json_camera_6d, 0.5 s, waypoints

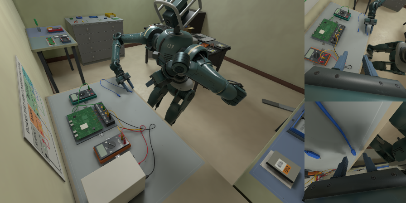R -175 -101 1128, 54 82 19, 55 -52 65, 46. L 0 -94 701, -51 24 82, 70 -43 57, 46. Base. Camera 709, 6 -75 -66
{"right": {"position": [-0.175, -0.101, 1.128], "rotation": [-0.633, 0.244, 0.734, 0.554, -0.519, 0.650], "gripper": 0.046}, "left": {"position": [0.000, -0.094, 0.701], "rotation": [-0.489, -0.871, -0.050, 0.705, -0.429, 0.565], "gripper": 0.046}, "base": [0.000, 0.000, 0.000]}

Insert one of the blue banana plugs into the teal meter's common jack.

{"right": {"position": [-0.177, -0.088, 1.138], "rotation": [-0.638, 0.246, 0.730, 0.543, -0.528, 0.653], "gripper": 0.021}, "left": {"position": [0.000, -0.094, 0.700], "rotation": [-0.488, -0.871, -0.050, 0.705, -0.428, 0.566], "gripper": 0.046}, "base": [0.000, 0.000, 0.000]}
